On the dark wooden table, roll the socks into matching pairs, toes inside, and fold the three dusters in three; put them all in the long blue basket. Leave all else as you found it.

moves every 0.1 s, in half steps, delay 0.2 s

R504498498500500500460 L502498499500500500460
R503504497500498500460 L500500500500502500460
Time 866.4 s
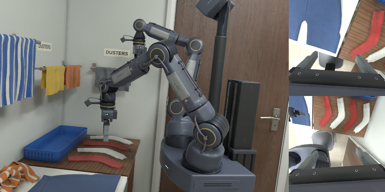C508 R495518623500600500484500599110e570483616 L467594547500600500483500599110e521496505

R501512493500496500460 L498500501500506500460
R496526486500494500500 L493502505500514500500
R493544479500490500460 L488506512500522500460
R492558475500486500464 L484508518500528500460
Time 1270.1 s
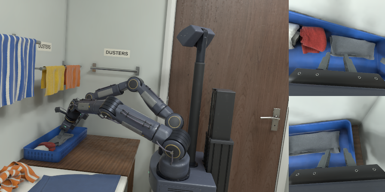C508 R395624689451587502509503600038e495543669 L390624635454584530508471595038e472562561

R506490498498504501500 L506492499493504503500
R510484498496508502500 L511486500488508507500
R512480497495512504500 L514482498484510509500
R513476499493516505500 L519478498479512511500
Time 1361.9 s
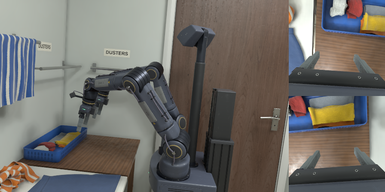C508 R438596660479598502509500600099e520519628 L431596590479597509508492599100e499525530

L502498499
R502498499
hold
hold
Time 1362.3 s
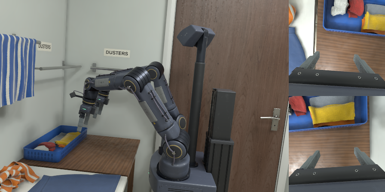C508 R438596659479598502509500600099e520518628 L432596589480598509508493599100e499525530

hold
hold
hold
hold
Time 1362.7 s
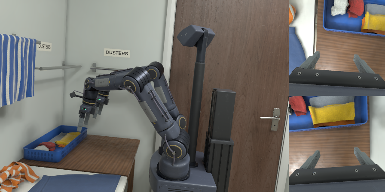C508 R438596659479598502509500600099e520518628 L432596589480598509508493599100e499525530

hold
hold
hold
hold
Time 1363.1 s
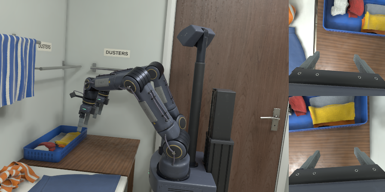C508 R438596659479598502509500600099e520518628 L432596589480598509508493599100e499525530

done
